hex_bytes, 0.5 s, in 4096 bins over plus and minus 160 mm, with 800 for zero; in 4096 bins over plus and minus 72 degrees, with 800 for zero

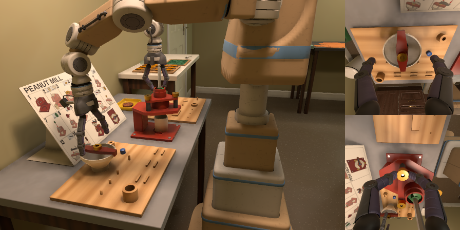R -73 297 1061, 0 100 0, 96 0 -26, 19, tips 0 -18 145, 0 18 146. L -247 366 726, 10 99 -2, 25 0 97, 126, tips 0 72 146, 0 -72 147. Base. Camera 478, -1 37 93, 100 2 0

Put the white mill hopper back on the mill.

8067F57FF8007FF807F4A8006C08B08009ED9398047F288A800800800000800800800800800800800800800
